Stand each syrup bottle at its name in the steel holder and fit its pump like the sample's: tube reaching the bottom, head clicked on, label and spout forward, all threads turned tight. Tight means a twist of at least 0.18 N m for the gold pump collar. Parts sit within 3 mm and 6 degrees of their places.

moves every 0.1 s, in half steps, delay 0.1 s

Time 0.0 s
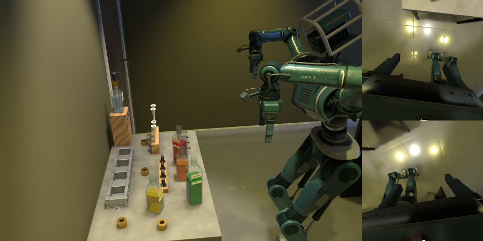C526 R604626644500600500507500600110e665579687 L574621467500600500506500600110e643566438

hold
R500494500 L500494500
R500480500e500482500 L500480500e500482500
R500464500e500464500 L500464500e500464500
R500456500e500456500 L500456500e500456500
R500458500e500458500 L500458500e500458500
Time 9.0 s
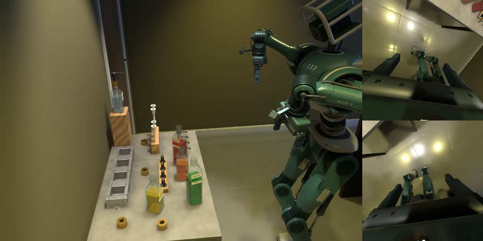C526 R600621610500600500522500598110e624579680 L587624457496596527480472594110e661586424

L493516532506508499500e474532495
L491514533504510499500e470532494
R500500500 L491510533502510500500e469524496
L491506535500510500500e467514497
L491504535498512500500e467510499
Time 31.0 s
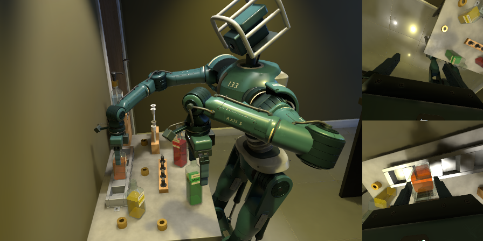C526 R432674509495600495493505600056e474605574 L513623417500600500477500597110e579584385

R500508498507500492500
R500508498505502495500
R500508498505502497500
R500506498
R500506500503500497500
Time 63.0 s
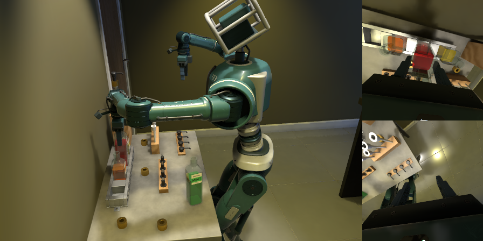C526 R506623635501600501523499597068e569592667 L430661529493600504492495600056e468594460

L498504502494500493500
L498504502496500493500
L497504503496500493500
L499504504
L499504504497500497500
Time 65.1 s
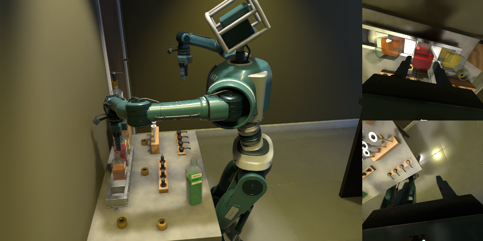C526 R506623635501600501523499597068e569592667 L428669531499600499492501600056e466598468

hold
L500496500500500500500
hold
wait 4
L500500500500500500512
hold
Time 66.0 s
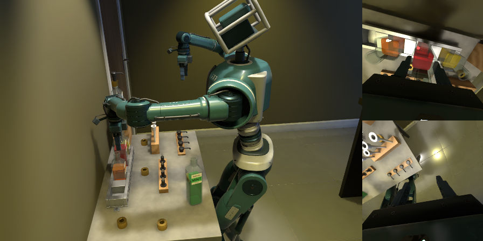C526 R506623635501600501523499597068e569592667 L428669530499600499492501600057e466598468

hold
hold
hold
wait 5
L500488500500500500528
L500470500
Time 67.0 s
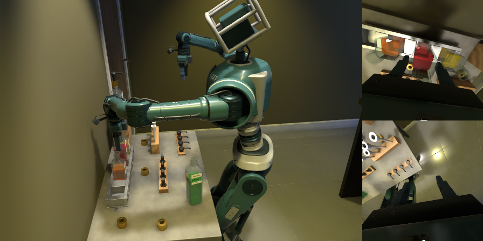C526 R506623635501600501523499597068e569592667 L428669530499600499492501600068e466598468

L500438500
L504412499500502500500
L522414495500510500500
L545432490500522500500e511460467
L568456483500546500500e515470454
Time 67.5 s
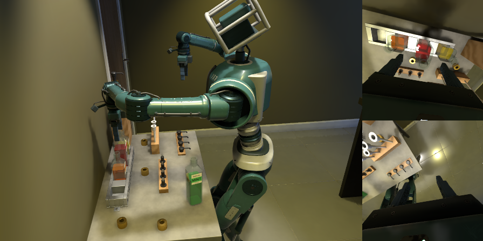C526 R506623635501600501523499597068e569592667 L431650530499600499497501600096e468588463

L588474479500568498500e516484450
L593488478500578498500e516496450
L594494480500582498500e515498456
L594496480500584498500e514498462
L594498480500584500500e514496470
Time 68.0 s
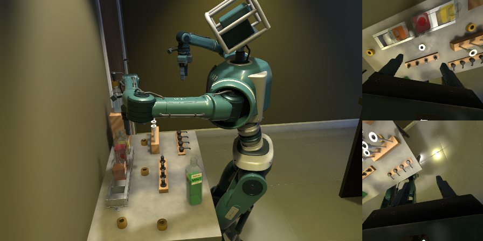C526 R506623635501600501523499597068e569592667 L453644525499600500554500584096e471586452

L594498480500584500500e513502473
L592496480500582498500e511502475
L590496481500578498500
L588496481500574498500
L584498482498560498500
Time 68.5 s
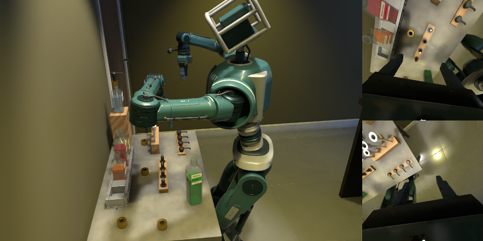C526 R506623635501600501523499597068e569592667 L478643519499600500597501522096e475586444

L576498484498542498500
L557498488500522498500
L535498493500508498500
L518500496
hold
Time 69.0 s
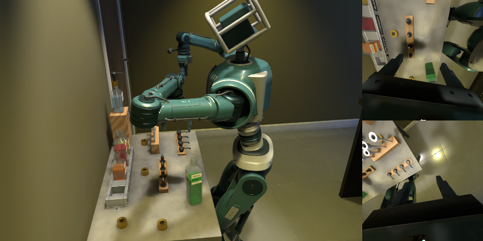C526 R506623635501600501523499597068e569592667 L496642515500600499599500488096e475585443

hold
hold
B500501504
B500502514
B500504529
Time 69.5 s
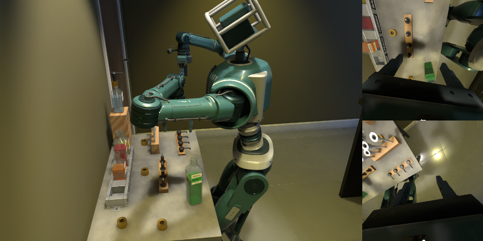C526 R505623634501600501522499597068e568592667 L497642514500600499599500489096e475585443

B499506543
B499508555
B499509563
B499510569
B499510570
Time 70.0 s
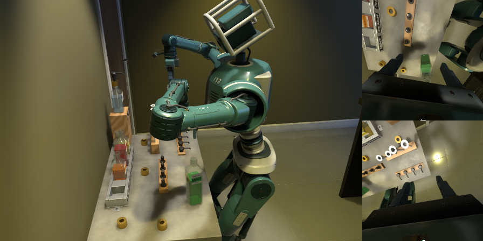C526 R486623616501600501503499600068e544592661 L501642497500600499600500508096e492585424

B499510568
B499509563
B499507555
B500506543
B500504529
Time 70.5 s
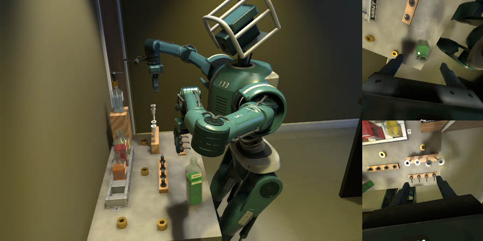C526 R468623589501600502479499598068e512592646 L510642477501600500595500532096e520585404

B500502514
hold
hold
hold
hold
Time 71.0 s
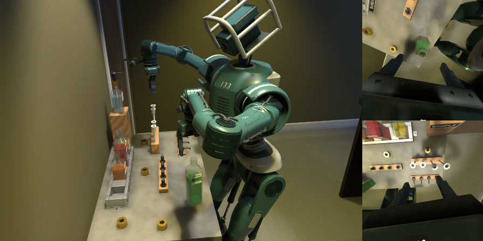C526 R466623585500600501476499597068e506592642 L512642474501600500594500535096e527585400

L497510505500502500500
L494520509500504500500
L492522510500506500500
L493520508
L497512503500502500500
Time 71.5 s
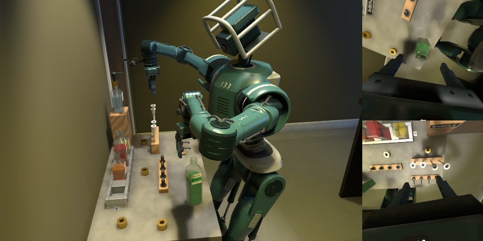C526 R466623584500600501476499597068e506592642 L511646475501600500595500532096e524587401

hold
hold
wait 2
L500512500
L502524498500498502500
L503536497
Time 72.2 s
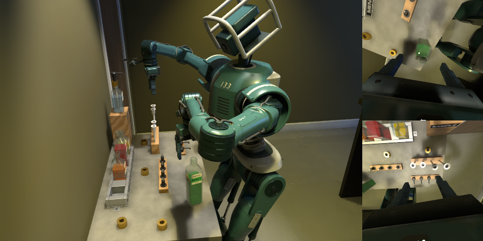C526 R466623584500600501476499597068e506592642 L511648476501600499595500532096e524589402

L503542497
L502536500
L500524500
L500512500
L500504500
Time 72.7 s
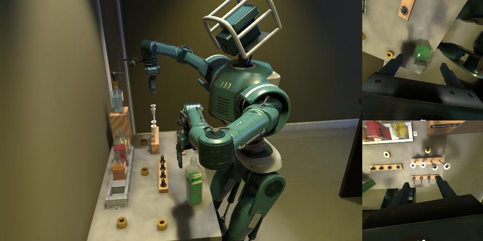C526 R466623584500600501476499597068e506592642 L511657475500600500595500533096e523594401

L500500500500498500500
hold
hold
L500500500
L500502500500500500478
L500514500
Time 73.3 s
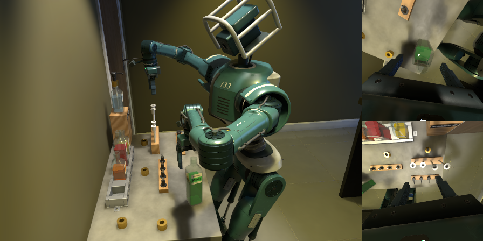C526 R466623584500600501476499597068e506592642 L511658475500600500594500533096e523594401

L500526500
L500540500502498500500
L500550500
L500542500
L500528500e495510507
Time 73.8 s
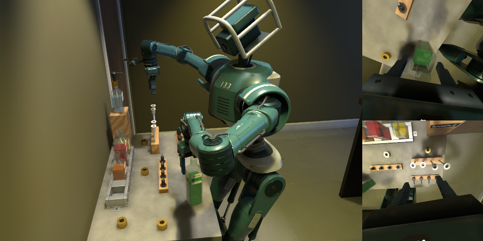C526 R466623584500600501476499597068e506592642 L511666475500600500594500534074e523600401

L500514502
hold
hold
L502500498500500500471
hold
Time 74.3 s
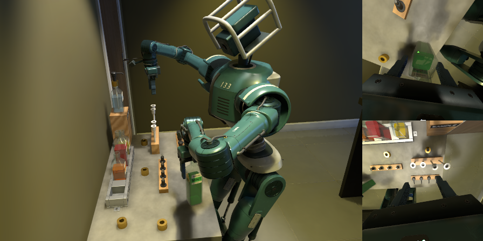C526 R466623584500600501476499597068e506592642 L511670475500600500594500534070e523601402

L500500500
hold
hold
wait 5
L498498502
hold
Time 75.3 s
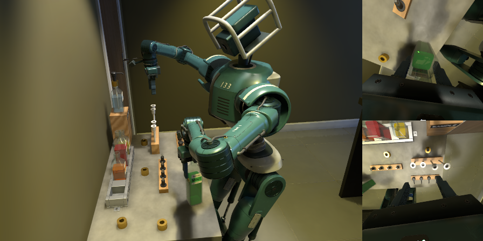C526 R466623584500600501476499597068e506592642 L512670475500600500594500534056e523601402

L498498502500500500500
hold
hold
L500486500
L498468500
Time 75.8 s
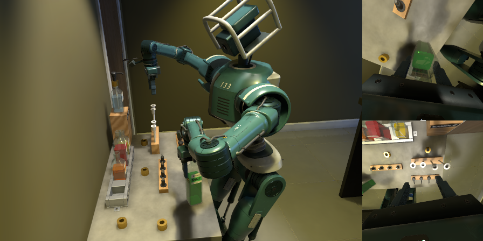C526 R466623584500600502476499597068e506592642 L511670475500600500594500534056e522601402

L488444501500496500500
L470424502500488502500
L437424503501472504500
L407436503503454503500
L387450506505440503500e478472521
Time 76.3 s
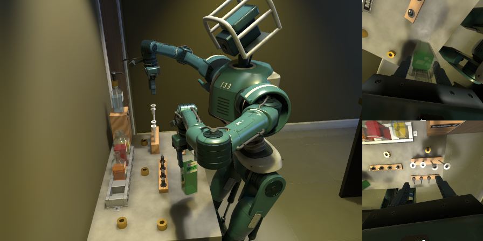C526 R466623584500600502476499597068e506592642 L504656476500600500590500545056e522593403

L378462505505434505500
L375472506505434505500
L375478506507434505500
L373480507507432503500
L372480505507432503500e456494554
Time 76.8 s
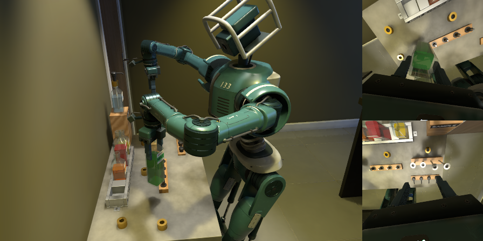C526 R466623584500600502476499597068e506592642 L468646477496600505542498591056e511590414

L373484507507436503500e458494560
L378492505507442503500e457502566
L403512504505460503500e467514556
L431530502503480503500e475520544
L463534500500492502500e483520528
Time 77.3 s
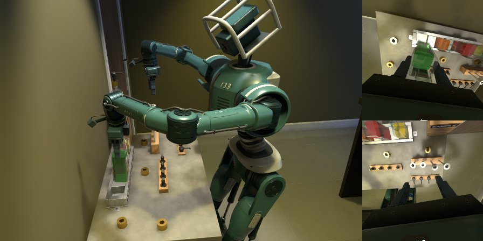C526 R465623584500600502476499597068e506592642 L439645479492599507495493600056e502591428

L488526501e496512509
L500514500
hold
hold
hold
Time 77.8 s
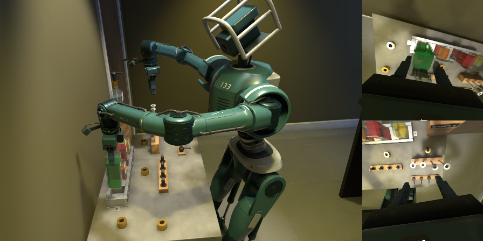C526 R466623584500600501476499597068e506592642 L434652479491599507492493599056e500594431

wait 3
L502494500
hold
hold
L502496502
hold
hold
L500500498
L502504498
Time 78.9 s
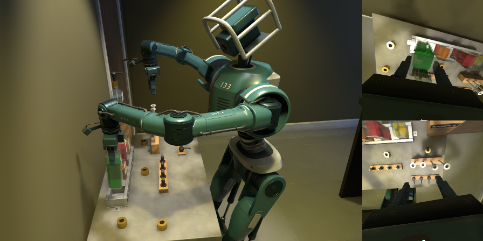C526 R466623584500600502476499597068e506592642 L434652479491599507492493599056e500594431

L502506500
L502506500
L502506500
L502506500
L502508500
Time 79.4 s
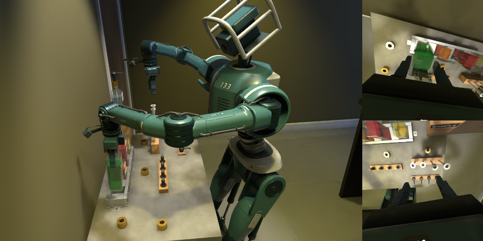C526 R466623584500600501476499597068e506592642 L435655479491599507492493599056e500595431

L502508500
L502506500
L500506500
L500506500
L502502500
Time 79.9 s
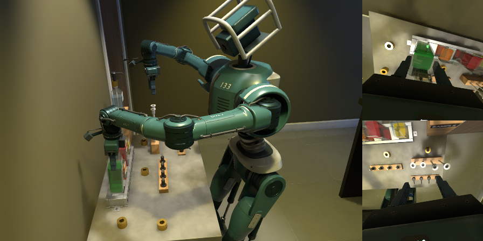C526 R466623584500600501476499597068e506592642 L435658479491599507492493599056e500597431

L505498497
L509496494
L509496494
L507496496
L506498499
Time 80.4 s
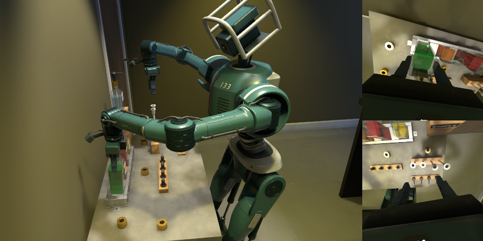C526 R465623584500600501476499597068e506592642 L436659478490599507492492599056e501598429

L502502500
L500504502497500495500
L499504504496500493500
L499504504494500493500
L497504505494500493500
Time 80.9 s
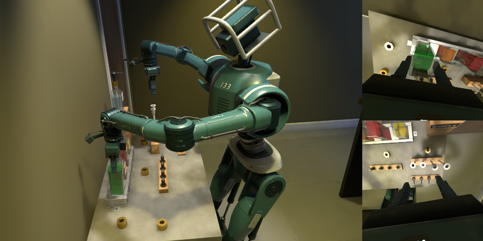C526 R465623584500600502476499597068e506592642 L435660478491599506492493599056e500598430

L497504505496500493500
L497504505496500493500
L497504505496500493500
L497502507497500495500
L499504506497500497500
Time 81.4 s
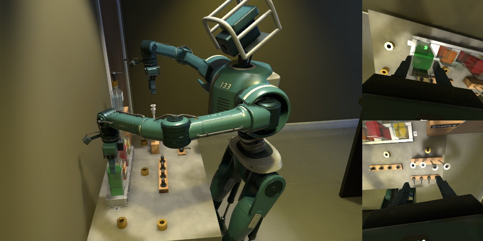C526 R465623584500600502476499597068e506592642 L434662479496600502492498600056e498599436

L499504504
L498506502499500496500
L499506504
L499506504498500498500
L499504504
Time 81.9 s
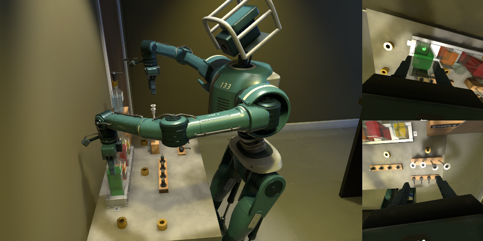C526 R465623584500600502476499597068e506592642 L433665480499600500492500600056e497601440

L498506502
L500508502
L500506502
L500506500
L500506500
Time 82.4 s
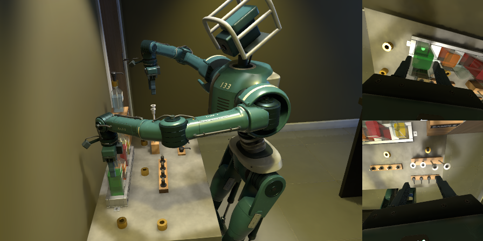C526 R466623584500600502476499597068e506592642 L433668481499600499492501600056e496602442

L500504502
hold
hold
L500496500
hold
hold
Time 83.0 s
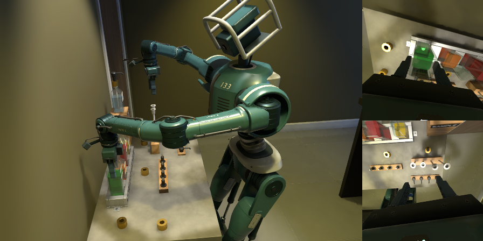C526 R466623584500600502476499597068e506592642 L433669481499600499492501600056e496603442

hold
L500500500500500500512
hold
hold
hold
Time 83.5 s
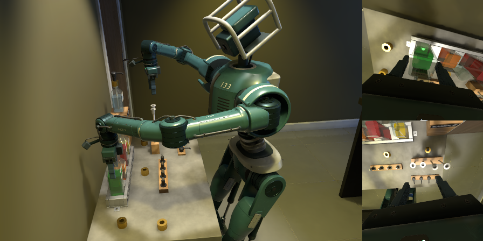C526 R466623584500600501476499597068e506592642 L432669481499600499492501600068e496603442

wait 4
L500502500
hold
hold
R499506513500506500474 L500488500
R498514527502514502500 L500468500
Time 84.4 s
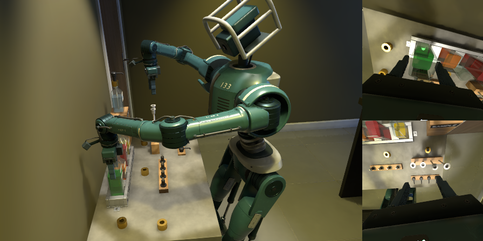C526 R466623584500600501476499597068e506592642 L432669481499600499492501600068e496603442

R496520538505532505500 L500434502
R495522544508552509500 L500406500
R494524548508566510500 L502388498e503440497
R492526551509572512500 L502380498e505436503
R492528551507574515500 L503378495500498500500e507438505
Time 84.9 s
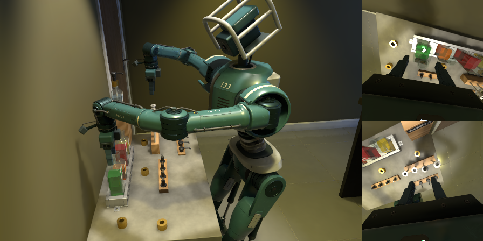C526 R465628595496600508513493599042e513595645 L433649480499600499491501600068e497593441

R492528551506572517500 L508380490500496498500e509440506
R493530544506570517500 L512380481500496498500e513442503
R494536538504564518500 L518386472502496500500e515446493
R496540529503550516500 L528402451500494500500e526454468
R498542519502534510500 L541424432500494500500e533464444
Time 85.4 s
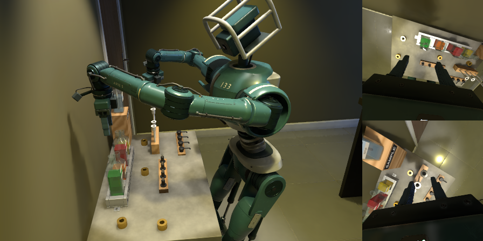C526 R463638608488597520576496565042e523598649 L436613475499600500487500599068e501574438

R500536508501516506500 L554460417500496500500e544484417
R500526502500504502500 L564494407500496498500e555502400
R500514500 L574510407500494498500e570498397
L584512413500494500500e582496403
L593512419500496498500e587506410
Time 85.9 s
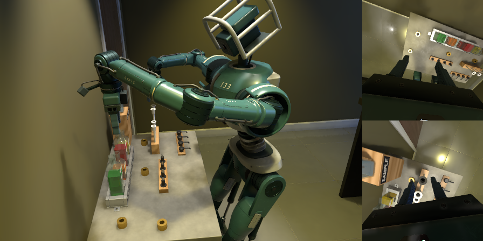C526 R463645610487597522583498556042e524599649 L450606454499600500483500599068e514572417

L596512424500494498500
L600510432500494498500
L603508435502496498500
L606510439502496498500
L606514441500494498500
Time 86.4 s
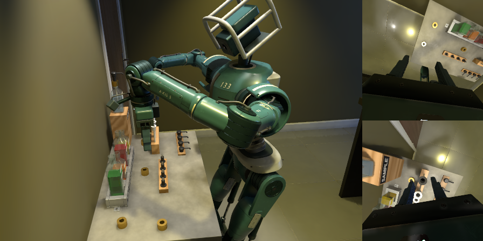C526 R463645610487597522583498556042e524599649 L477609433499600500478500598068e539577395

L607522445
L602534450498498500500
L582548460
L555556472500498498500
L529548484
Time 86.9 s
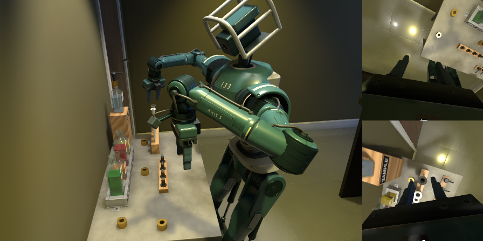C526 R463645610487597522583498556042e524599649 L504617419498600499475500597068e567588386

L511532494
L502516500
hold
hold
hold
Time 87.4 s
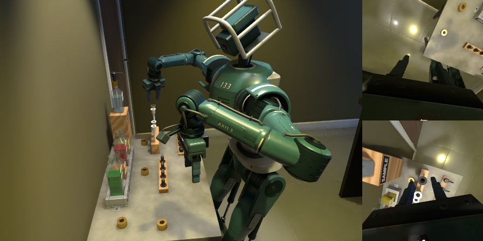C526 R463645610487597522583498556042e524599649 L508624417500600499475500597068e573592385

hold
R499516496
R499532494
R497536497
R500532498
R500518500
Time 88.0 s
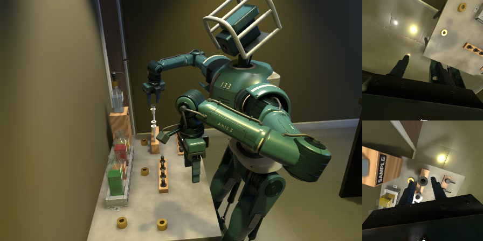C526 R463651609487597522583498556042e524599649 L508624417500600499475500597068e573592385

hold
R500500500
hold
R500500500498500500480
hold
R500498500500500500500
